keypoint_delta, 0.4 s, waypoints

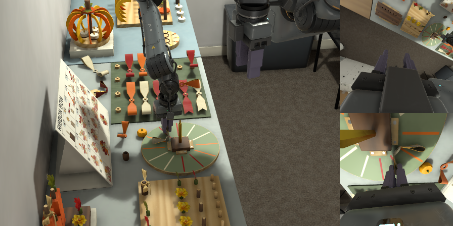R -34 1223 1536, -6 100 6, -96 -4 -28, 9. L 163 632 1011, 0 100 0, -34 0 94, 45. Base. Camera 1255, -1 60 80, 100 2 0

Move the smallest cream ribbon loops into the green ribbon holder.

R500494500495499498504499500 L497506504502500495499500504 B500500500
